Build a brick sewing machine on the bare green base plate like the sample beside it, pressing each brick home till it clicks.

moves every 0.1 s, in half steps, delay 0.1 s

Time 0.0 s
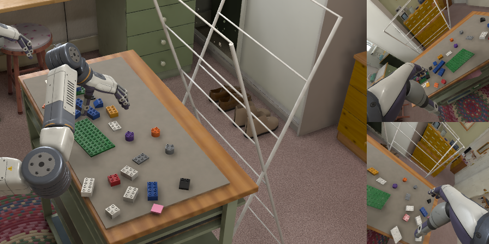C538 R457730567500600500587500549096t515488623i521606624m504606625r487607622l472604602e436713477 L374732632500600500413500452096t515512623i521394624m504394625r487393622l472396602e289722658

hold
B500499496
B500498486
B500497473
B500495460
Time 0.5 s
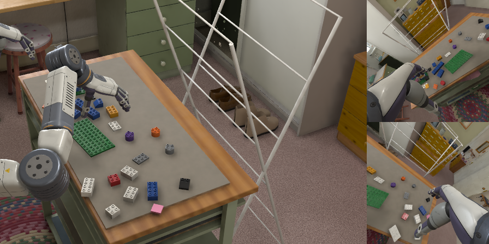C538 R458730563500600500589500546096t515488623i521606624m504606625r487607622l472604602e436713475 L377732630500600500411500454096t515512623i521394624m504394625r487393622l472396602e292722658

B500493448
B501492439
B501491433
B501491428
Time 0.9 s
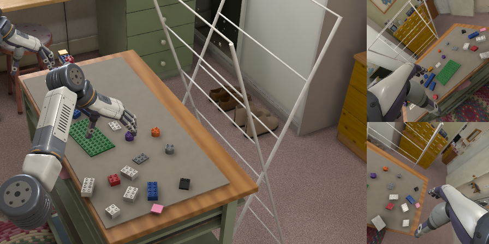C538 R466730530500600500596500528096t515488623i521606624m504606625r487607622l472604602e427713446 L400732611500600500404500472096t515512623i521394624m504394625r487393622l472396602e323722655

B502491426
B503491427
B503492432
B503493438
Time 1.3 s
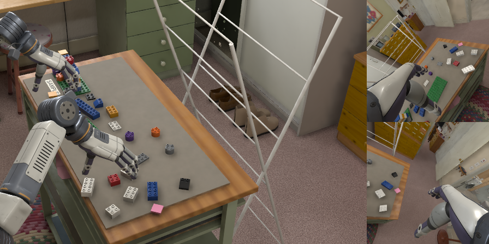C538 R469730496500600500600500509096t515488623i521606624m504606625r487607622l472604602e416713425 L420732588500600500400500491096t515512623i521394624m504394625r487393622l472396602e349722648

B503495446
B502496457
B501497470
B501498483
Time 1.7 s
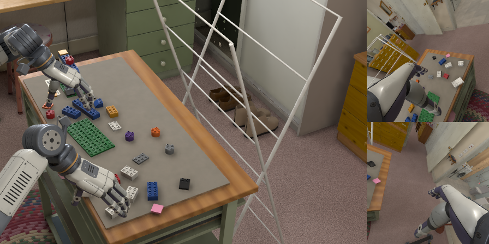C538 R466730470500600500600500494096t515488623i521606624m504606625r487607622l472604602e401713406 L432732569499600500400499507096t515512623i521394624m504394625r487393622l472396602e373722638

hold
hold
hold
hold
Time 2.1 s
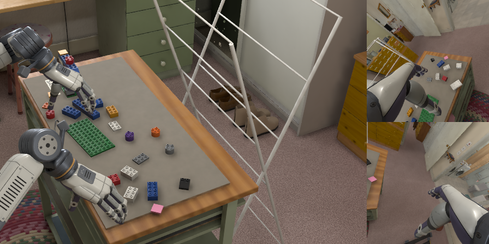C538 R465730467500600500600500492096t515488623i521606624m504606625r487607622l472604602e399713403 L433732567500600500400500508096t515512623i521394624m504394625r487393622l472396602e377722636

hold
hold
hold
hold
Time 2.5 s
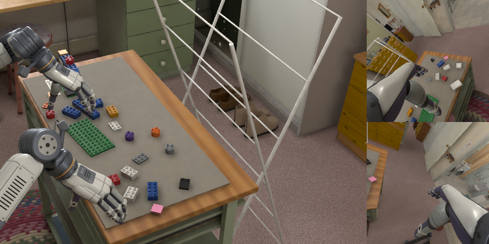C538 R465730467500600500600500492096t515488623i521606624m504606625r487607622l472604602e399713403 L433732566500600500400500508096t515512623i521394624m504394625r487393622l472396602e377722636

hold
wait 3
Li501500500r500516501l500505502
Li502500500m501500500r500543492l502529507
Li502500500m502500500r502562465l506558491
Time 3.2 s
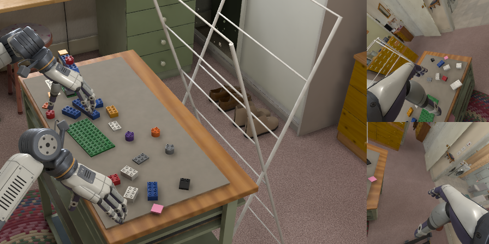C538 R465730467500600500600500492096t515488623i521606624m504606625r487607622l472604602e399713403 L433732566500600500400500508096t515512623i521394624m504394625r488397622l472397603e377722636

Lr503548448l507558463
Ll505533455
Ll501507467
Ll500500489
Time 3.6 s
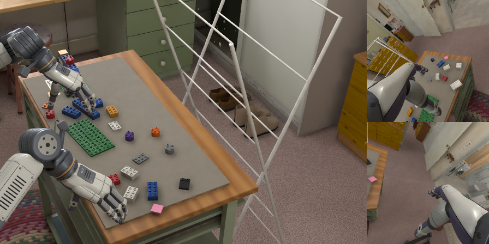C538 R465730467500600500600500492096t515488623i521606624m504606625r487607622l472604602e399713403 L433732566500600500400500508096t515512623i523394624m506394625r490460572l479462568e377722636

Lt500497501i501504501m500504500r500499495l500500495
L505508507t500488501i501515501m500512500
L510516515m500512500
L522534531500498500500t500487500i500511500m500512500
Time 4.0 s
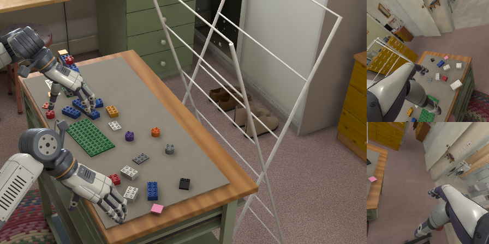C538 R465730467500600500600500492096t515488623i521606624m504606625r487607622l472604602e399713403 L433733567500600500400500508086t515505625i524405626m506402625r490460566l478461560e376723636

L532552546500496500500t500489500i500511500m500512500
L541566558500494500500t500487500i500512500m500512500
L546572564500494500500t500486500i500511500m500512500
L546574566500494498500t500489500i500505500m500511500
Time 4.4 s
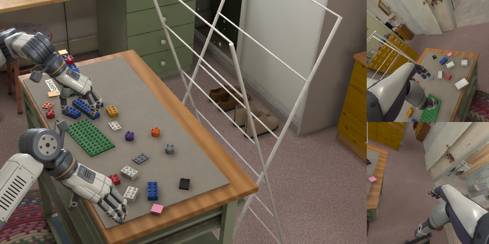C538 R465730467500600500600500492096t515488623i521606624m504606625r487607622l472604602e399713403 L439742575499600500400499506061t515492624i524417626m506415625r490460566l478461560e369725639

L546576566500494498500t500497500i500505500m500505500
L546574566500494498500t500498500m500504500
L548574567500494500500
L548574567500494500500t501487498i499506499m500507498r500500498l500499498
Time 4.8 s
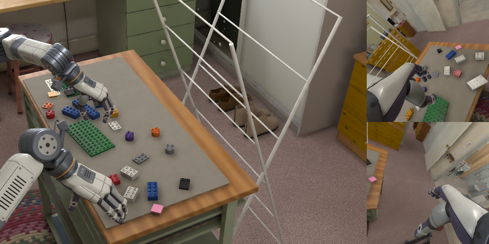C538 R465730467500600500600500492096t515488623i521606624m504606625r487607622l472604602e399713403 L448757588500600500400500502044t515483624i524425626m506424625r490460566l478461560e362726642

L548574565t500498500i500502500m500502500r499500500l501500500
L546574564500494498500i500499500m500499500r500500501
L546574564500494498500r500500501l500500501
L545570562500494498500
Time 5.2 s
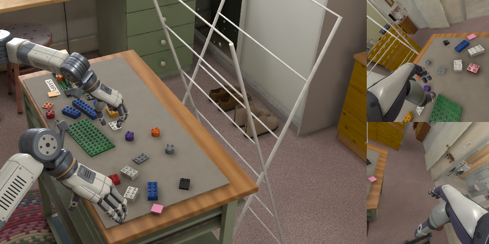C538 R465730467500600500600500492096t515488623i521606624m504606625r487607622l472604602e399713403 L459774603500600500400500498037t515479624i524427625m506427625r490460566l479461560e361729642

L543568560
L536558551502496500500
L529546542502496500500
L521532529
